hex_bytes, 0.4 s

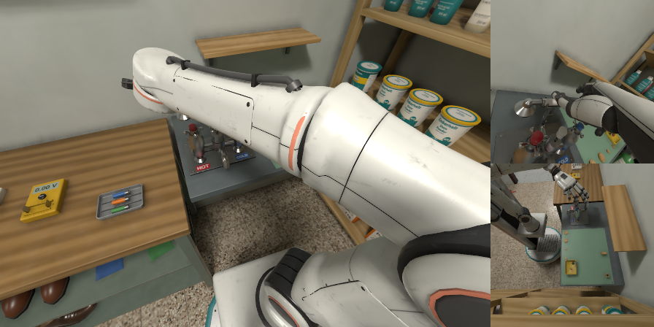R -98 358 522, 4 95 31, 35 -31 89, 62, tips 97 98 145, 38 182 158, 8 179 175, -20 99 166, -36 69 132. Base. Head -17 49. Camera 1416, 0 75 66, 100 0 0

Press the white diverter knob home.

800800800800800800BCC77D8B47687C07628A07F57AB8437FB96172878DAC66D3800800800800800
